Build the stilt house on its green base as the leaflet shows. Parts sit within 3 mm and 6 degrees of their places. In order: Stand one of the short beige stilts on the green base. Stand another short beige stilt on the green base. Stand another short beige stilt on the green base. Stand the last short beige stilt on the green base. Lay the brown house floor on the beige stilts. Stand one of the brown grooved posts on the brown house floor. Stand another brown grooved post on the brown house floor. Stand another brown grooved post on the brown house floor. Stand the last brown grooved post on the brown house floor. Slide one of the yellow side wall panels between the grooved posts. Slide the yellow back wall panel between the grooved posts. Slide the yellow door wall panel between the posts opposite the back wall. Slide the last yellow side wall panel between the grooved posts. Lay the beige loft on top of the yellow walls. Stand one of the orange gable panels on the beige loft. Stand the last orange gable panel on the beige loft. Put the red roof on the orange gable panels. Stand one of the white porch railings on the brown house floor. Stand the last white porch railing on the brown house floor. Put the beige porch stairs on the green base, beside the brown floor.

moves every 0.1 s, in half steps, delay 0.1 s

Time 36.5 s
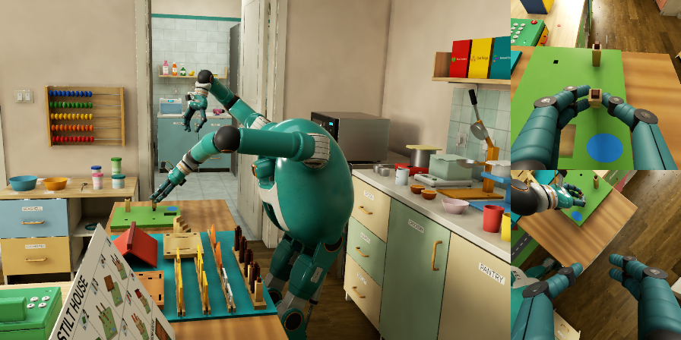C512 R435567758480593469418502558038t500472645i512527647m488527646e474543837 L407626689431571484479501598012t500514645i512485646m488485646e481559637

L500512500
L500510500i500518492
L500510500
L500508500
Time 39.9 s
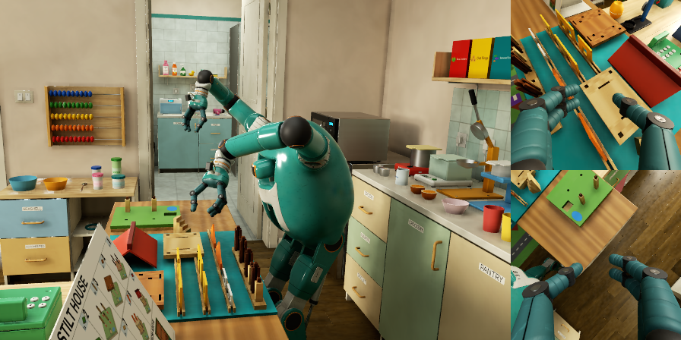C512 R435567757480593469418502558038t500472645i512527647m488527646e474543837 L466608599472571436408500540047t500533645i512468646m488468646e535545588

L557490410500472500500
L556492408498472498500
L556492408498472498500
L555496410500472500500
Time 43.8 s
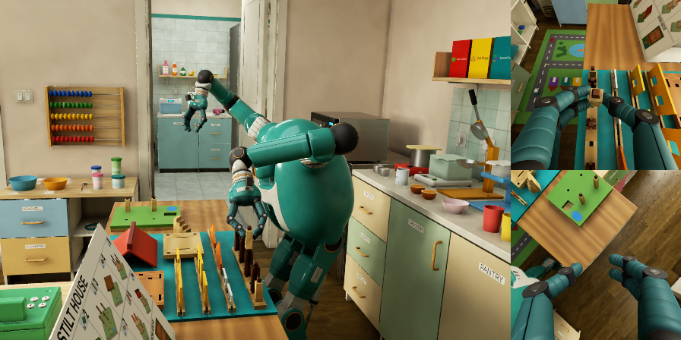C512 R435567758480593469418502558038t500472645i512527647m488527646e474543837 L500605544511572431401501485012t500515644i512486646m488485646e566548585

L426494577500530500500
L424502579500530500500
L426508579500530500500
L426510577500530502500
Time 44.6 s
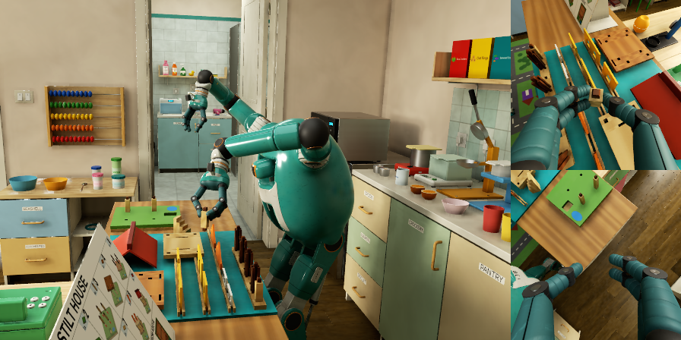C512 R435567757480593469418502558038t500472645i512527647m488527646e474543837 L467605578481571432404501528012t500515644i512486646m488485646e544545586

L428516576500530500500
L426512575502530500500
L426512577502530500500
L428512578500528500500e436500528
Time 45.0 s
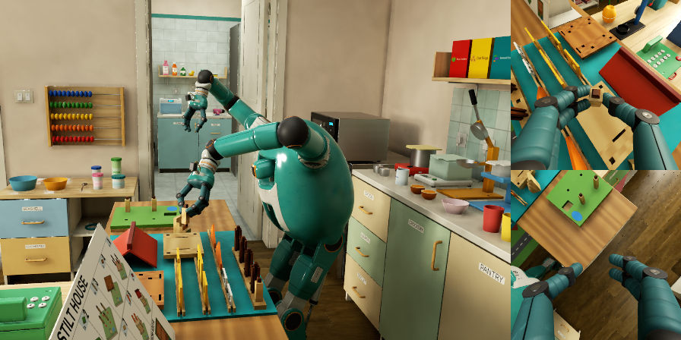C512 R435567757480593469418502558038t500472645i512527647m488527646e474543837 L451608595466571438413501549012t500515644i512486646m488485646e530546590

L426510577500530500500
L424508577500530502500
L426512575500530500500
L426510577500530500500
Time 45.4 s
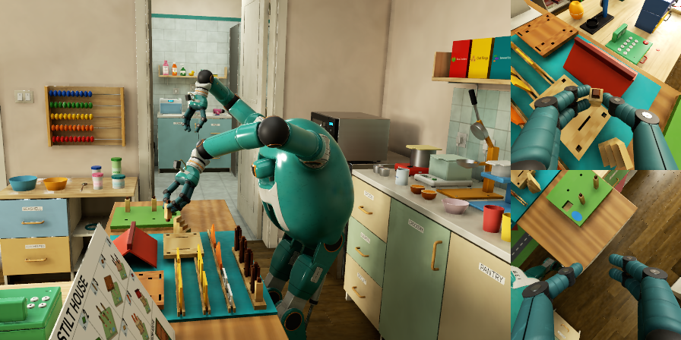C512 R435567758480593469418502558038t500472645i512527647m488527646e474543837 L434610612454571447425501567012t500515644i512486646m488485646e516547597

L426510575500530500500e447508538
L426510575500530502500e451506540
L426508577500530502500
L426508577500530500500
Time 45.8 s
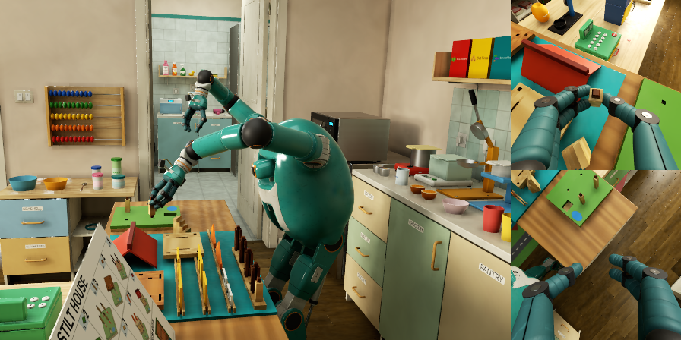C512 R435567757481593469418502558038t500472645i512527647m488527646e474543837 L418612629443571458442502582012t500515644i512486646m488485646e504549605

L426512575502530500500
L424510575502530500500
L426512577500530500500
L433520572500528502500e462522550
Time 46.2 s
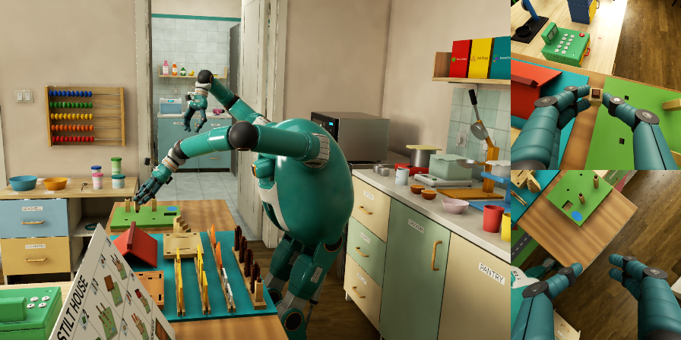C512 R435567757480593469418502558038t500472645i512527647m488527646e474543837 L401614646436571472462501592012t500515644i512486646m488485646e493553615

L440530561500526502500
L461538537500516500500
L484538516
L498524504502502500500
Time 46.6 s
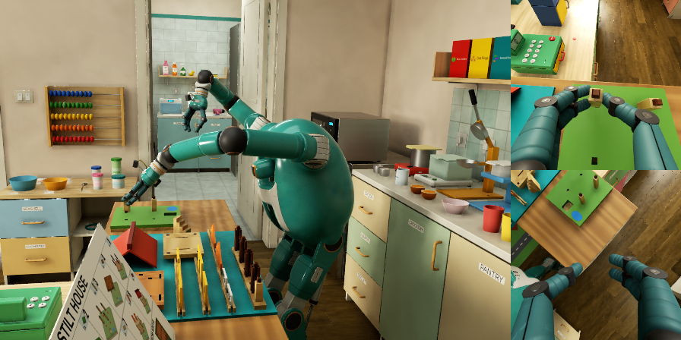C512 R435567758480593469418502558038t500472645i512527647m488527646e474543837 L388620659432571483478502598012t500515644i512486646m488485646e486559625

L500508498
hold
hold
hold
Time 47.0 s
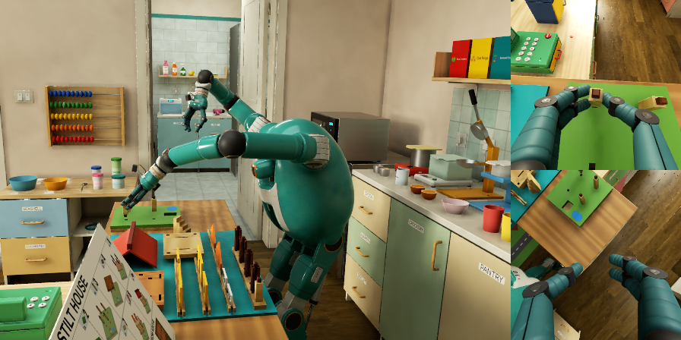C512 R435567757480593469418502558038t500472645i512527647m488527646e474543837 L388623659432571485479501598012t500515644i512486646m488485646e485561626

L500502500
L500506500500496500500
L500510498500494500500
L500512498502494500500
L502512500
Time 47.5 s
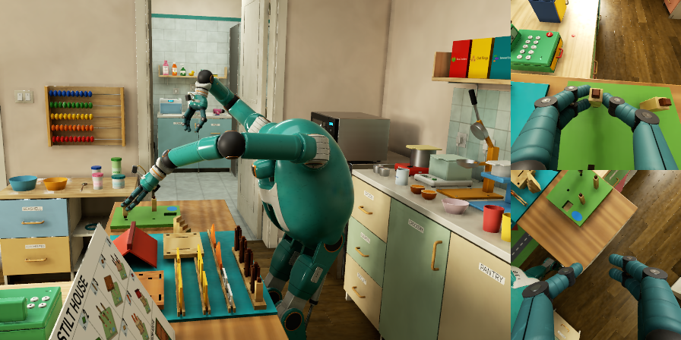C512 R435567758480593469418502558038t500472645i512527647m488527646e474543837 L388625659432571483476501597012t500515644i512486646m488485646e485562626

L502512500500498500500
L500512500
L500512500
L500512500
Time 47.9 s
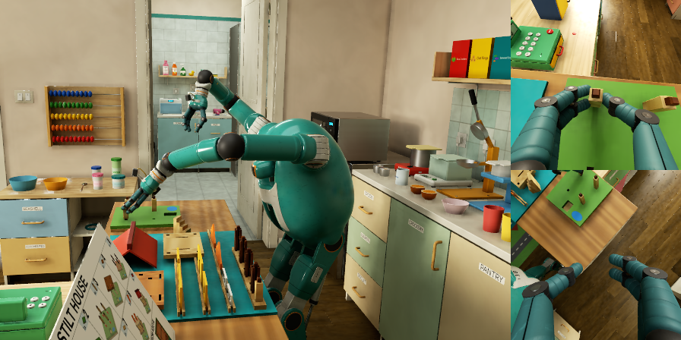C512 R435567758480593469418502558038t500472645i512527647m488527646e474543837 L388628659432571482475500597012t500515644i512486646m488485646e485564627

L500512500
hold
hold
L500502500t500484493i500513495m500513494
Lt500494498i500505499m500505499
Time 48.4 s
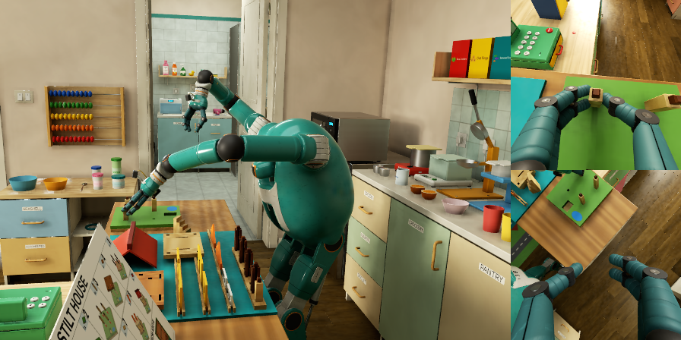C512 R435567758480593469418502558038t500472645i512527647m488527646e474543837 L388629659432571482475500597012t500515644i512486646m488485646e484565627

L500500500t500501500i500499500m500499500
L500496500t500502500i500498500m500498500
L498480500t500503500i500497500m500497500
L500458498t500503500i500496500m500496500
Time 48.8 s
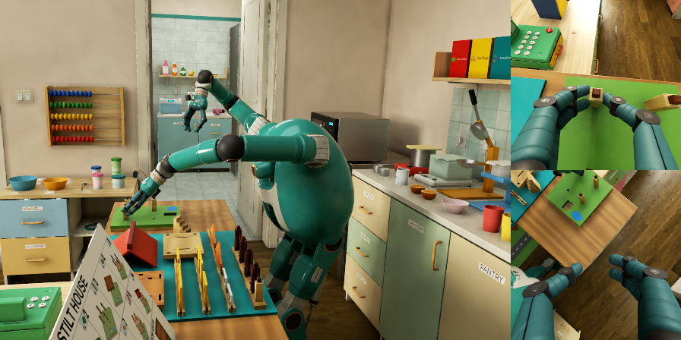C512 R435567757480593469418502558038t500472645i512527647m488527646e474543837 L388629659432571482475500597016t500517645i512484646m488484646e484565627

L507432489500498500500t500512500i500488500m500489500
L519422478500494500500t500514500i500486500m500487500
L538438454500484500500e528450467
L557468432500478500500t500506500
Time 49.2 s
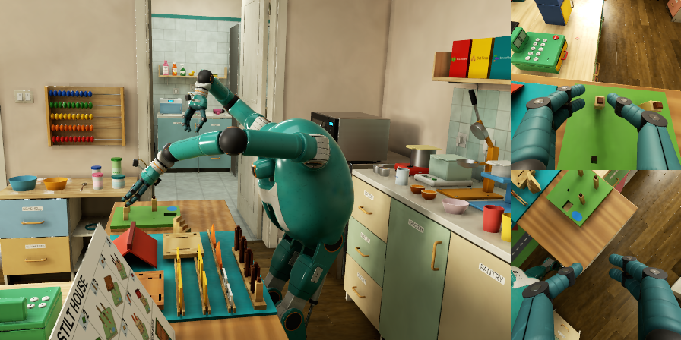C512 R435567758480593469418502558038t500472645i512527647m488527646e474543837 L390616657432571481473500596036t500527645i512474646m488474646e487557624

L566486420500476500500t500502501m500497501
L569494418500474498500
L571498418500474498500
L568498420500474500500
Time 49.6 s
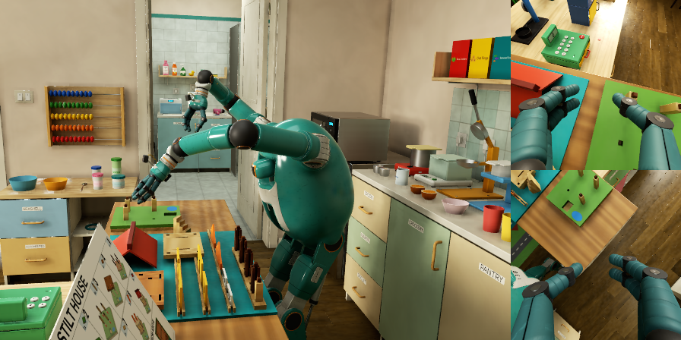C512 R435567757481593469418502558038t500472645i512527647m488527646e474543837 L404611641437571469456500590048t500533645i512468646m488468647e496551612

L568498420498474500500e550486456
L568498420498474498500e549484462
L568496420500474498500e553488460
L568498420500474500500e555490462
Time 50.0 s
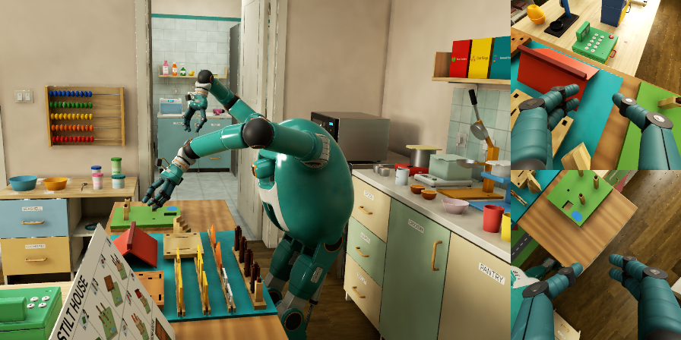C512 R435567757480593469418502558038t500472645i512527647m488527646e474543837 L419611623444571458440500580048t500533646i512468646m488468647e507548602

L568498420500474500500
L566494420500474500500
L566500420500474498500
L569498418500474498500
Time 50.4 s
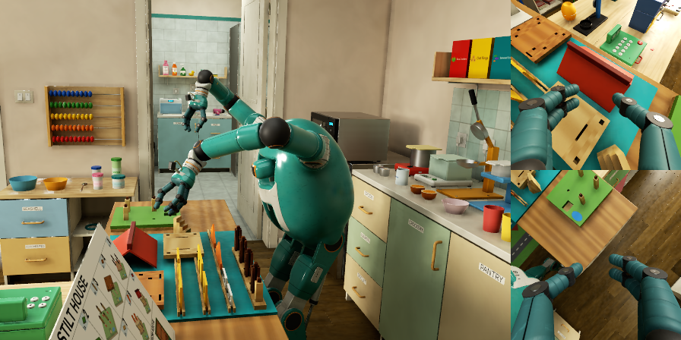C512 R435567757480593469418502558038t500472645i512527647m488527646e474543837 L434610605453571448426500567048t500533646i512468646m488468647e520547594

L566496420500476498500
L568496420500474500500e561494479
L568496420500474500500
L567494418500474500500
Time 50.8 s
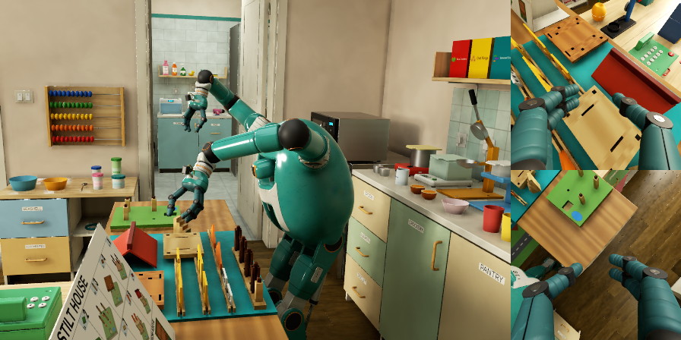C512 R435567757480593469418502558038t500472645i512527647m488527646e474543837 L449609587464571440415500552048t500533646i512468646m488468647e534547588

L567494418500474498500
L566492420500474498500
L566490420500474500500
L566488420498476500500
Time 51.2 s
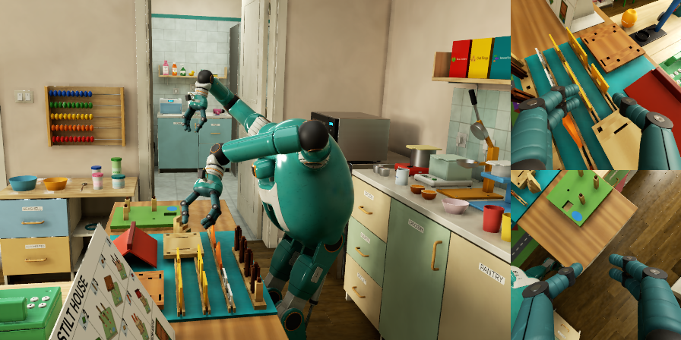C512 R435567757480593469418502558038t500472645i512527647m488527646e474543837 L464608569476572435406500535048t500533646i512468646m488468647e547547585

L566490420498476500500e551498498
L566492420500474500500e542496501
L567494418500474500500
L567498418500474498500
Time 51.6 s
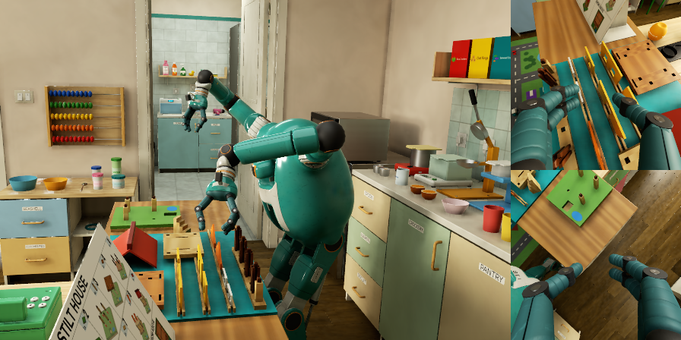C512 R435567757480593469418502558038t500472645i512527647m488527646e474543837 L479606552489572431401500516048t500533646i512468646m488468647e558547585

L567500418498474498500
L569506418498476500500
L569508418498476500500
L564514419498476500500
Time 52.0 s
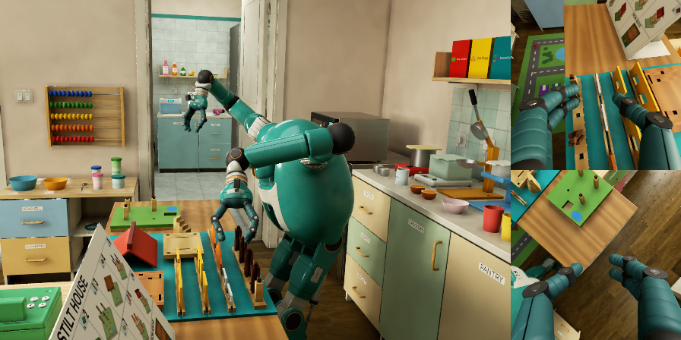C512 R435567757480593469418502558038t500472645i512527647m488527646e474543837 L495606534502572430400501497048t500533646i512468646m488468647e565548585

L555532432500478500500
L543548449500484500500
L524550471498492500500
L509542489498496500500
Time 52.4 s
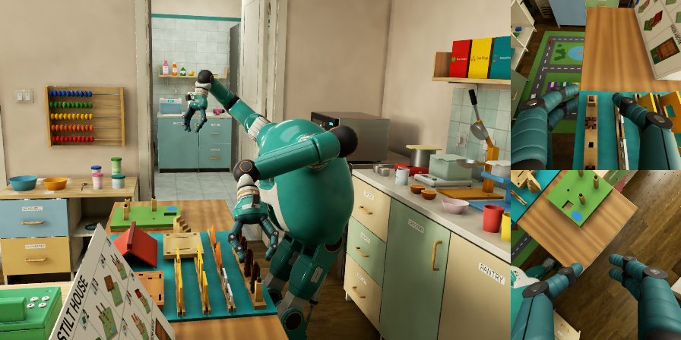C512 R435567757480593469418502558038t500472645i512527647m488527646e474543837 L507613519513572432402501482048t500533646i512468646m488468647e566551584

L502524498
L500508502
hold
L500500500
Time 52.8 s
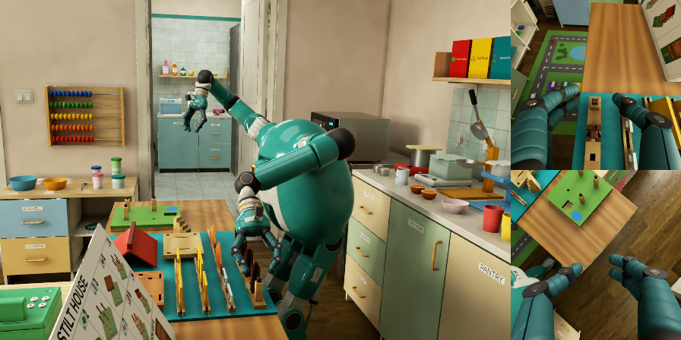C512 R435567757480593469418502558038t500472645i512527647m488527646e474543837 L508619517515571431402501480048t500533646i512468646m488468647e565552584

hold
hold
hold
L500514500t500491500i500508501m500509500
L500528500t500488500i500511501m500513500e492502499
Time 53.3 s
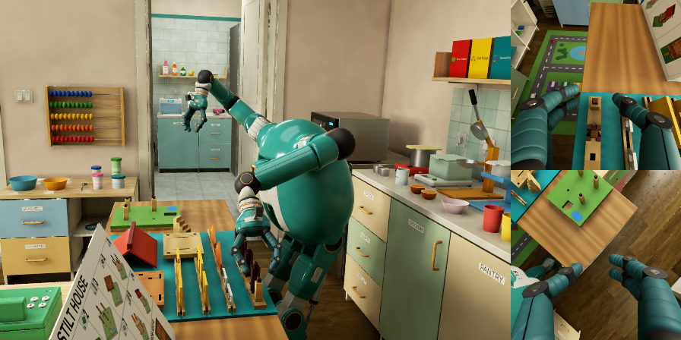C512 R435567757480593469418502558038t500472645i512527647m488527646e474543837 L508619517515571431402501480047t500532646i512468646m488468647e565552584

L500540500502500500500t500488500i500512500m500513500e486502498
L500544500t500487500i500513500m500513500e484504498
L500540500t500497499i500503499m500503499
L500530498t500490496i500508497m500508497
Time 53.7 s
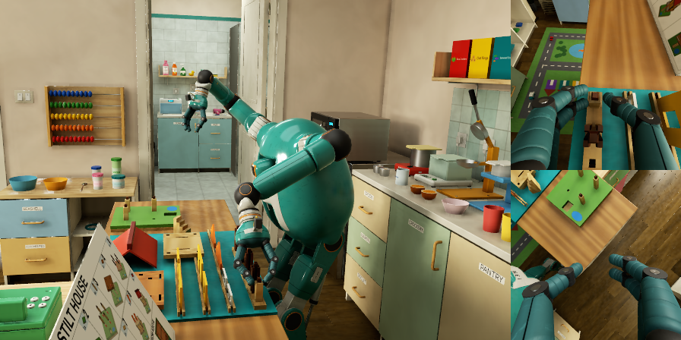C512 R435567757480593469418502558038t500472645i512527647m488527646e474543837 L508628517515572432402501480017t500517646i512483647m488483647e562553583

L500516500t500497499i500503499m500503499
Lt500489496i500509497m500510497
Lt500482492i500515495m500516494
Lt500478489i500518493m500519492
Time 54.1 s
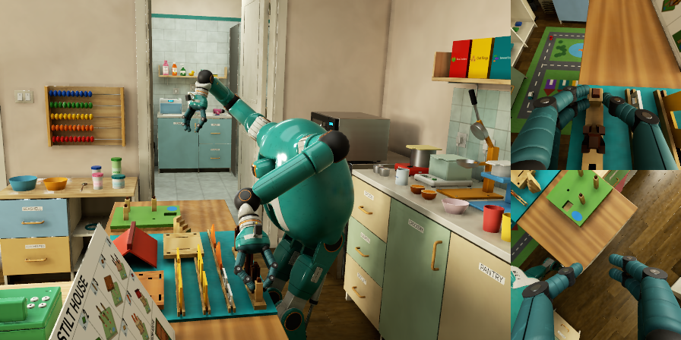C512 R435567758480593469418502558038t500472645i512527647m488527646e474543837 L508630517515572432402501480013t500515645i512485646m488485646e560554583

hold
hold
Lt500479490m500518493
hold
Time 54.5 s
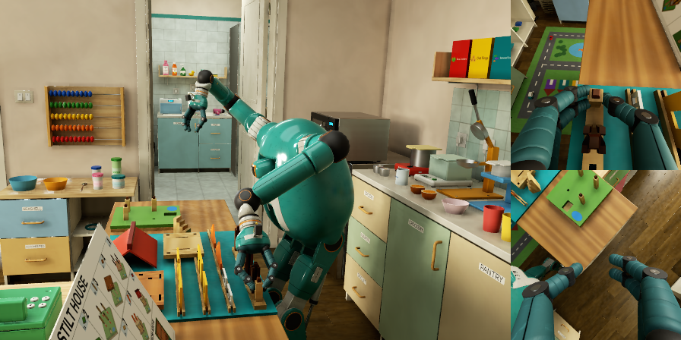C512 R435567757480593469418502558038t500472645i512527647m488527646e474543837 L508630517515572432402501480011t500514644i512485646m488486646e560554583

hold
L500484500
L500464500
L498442500
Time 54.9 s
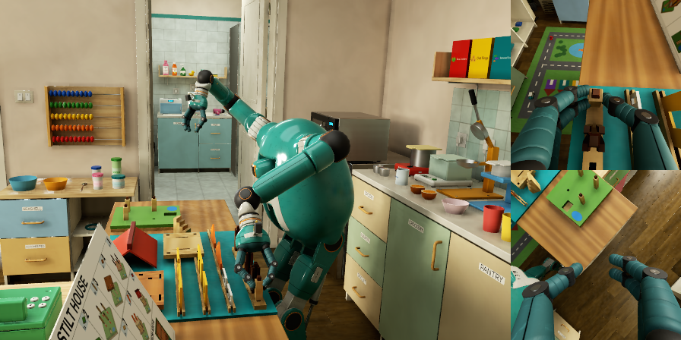C512 R435567757480593469418502558038t500472645i512527647m488527646e474543837 L508628517515572432402501480012t500514644i512485646m488485646e561554583

L498428500
L498412504
L493402511500504500500
L475420539500512500500
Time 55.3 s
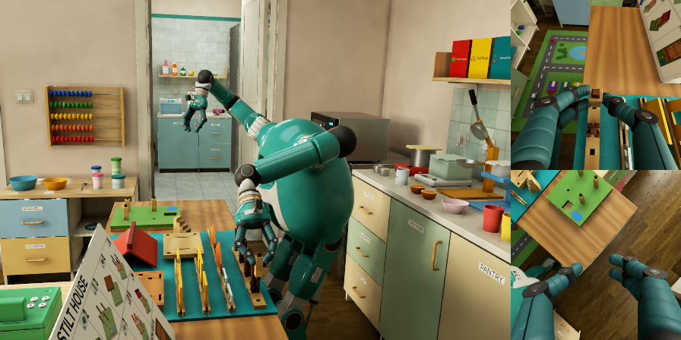C512 R435567757480593469418502558038t500472645i512527647m488527646e474543837 L508611518514572432402501480012t500514644i512485646m488485646e566550584

L457448567500520500500
L445474584500526500500
L443490588500528500500
L442500592500528500500
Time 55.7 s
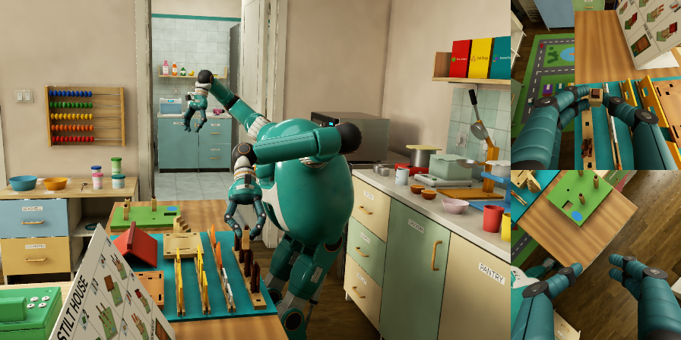C512 R435567758480593469418502558038t500472645i512527647m488527646e474543837 L498601533503572430400500496012t500514644i512485646m488485646e569548585

L442504594500528500500
L442506592500526502500e474490501
L442508592500528500500
L443508590500528500500
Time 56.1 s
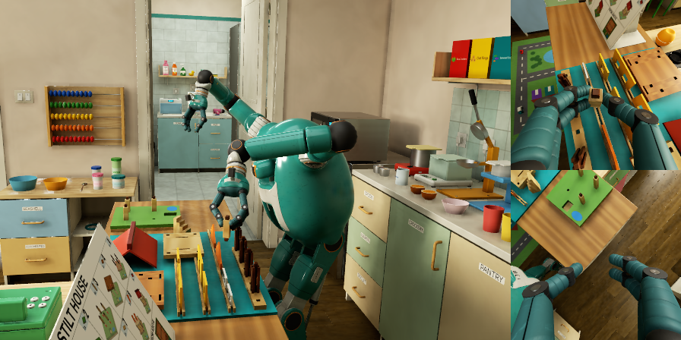C512 R435567757480593469418502558038t500472645i512527647m488527646e474543837 L485602553488571431401500517012t500514644i512485646m488485646e566547585

L445512590502528500500
L445510590502528500500
L442510592500528500500
L440510591500528500500e443490505
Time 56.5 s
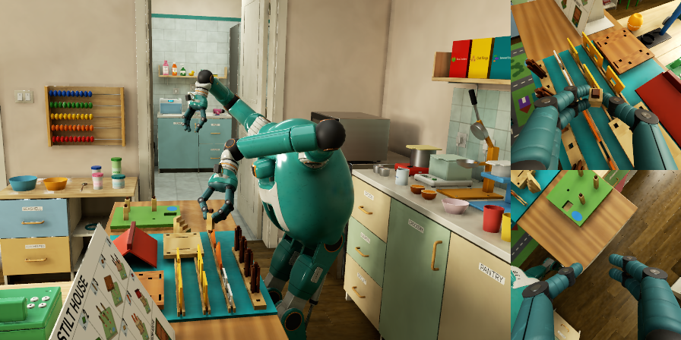C512 R435567757480593469418502558038t500472645i512527647m488527646e474543837 L473604572474571435407500537012t500514644i512485646m488485646e557546585

L443508590500528500500
L443506590500528500500
L443506590500528500500
L443506590500528500500
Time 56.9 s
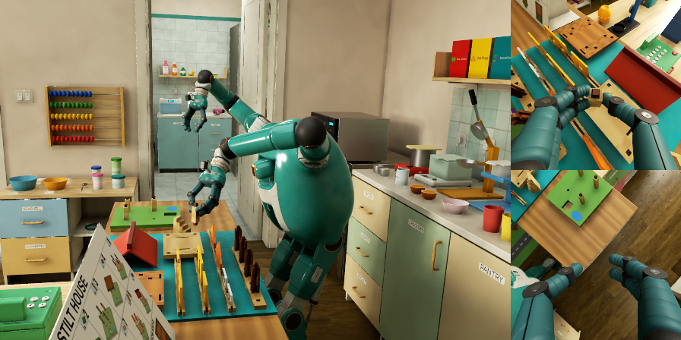C512 R435567758480593469418502558038t500472645i512527647m488527646e474543837 L459606593461571441417501556012t500514644i512485646m488485646e544545587

L443506590502528500500e435496520
L443506590502528500500e435496524
L443506590500528502500e434500526
L443508590500528500500e434504528
